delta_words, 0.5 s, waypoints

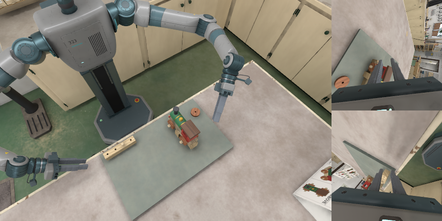R -424 932 200, 75 64 17, -52 41 75, 30. L 210 797 375, -26 61 -75, -8 -79 -61, 30. Base. Camera 1008, -2 88 47, 100 3 0

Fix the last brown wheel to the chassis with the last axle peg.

R right 0 L left 145 up 18 near 86 tipnear 5 cw 17 tipright 28 B500500500
